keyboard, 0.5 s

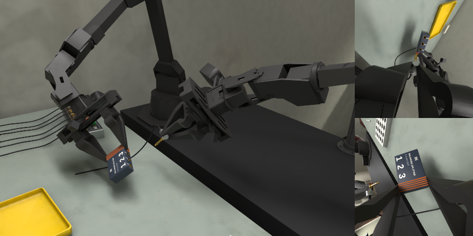R -127 334 585, 61 71 -33, -77 63 -6, 45. L -20 287 578, -83 54 14, -55 -77 -32, 10. Camera 1257, 0 40 91, 100 0 0

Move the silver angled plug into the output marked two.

R> a5 f1 s7 k1 q12 x10 L> a37 f10 s9 i4 q3 j3 x10
